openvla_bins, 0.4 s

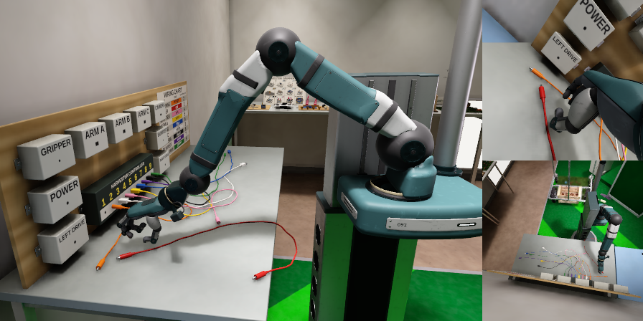R -273 212 868, -23 92 33, -97 -26 4, 15, tips 17 26 106, 17 68 107, 6 43 74. Base. Camera 491, -1 -95 -31

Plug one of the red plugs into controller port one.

130 130 123 84 162 144 39 128 128 128 128 128 128 128 128 128 128 128 128
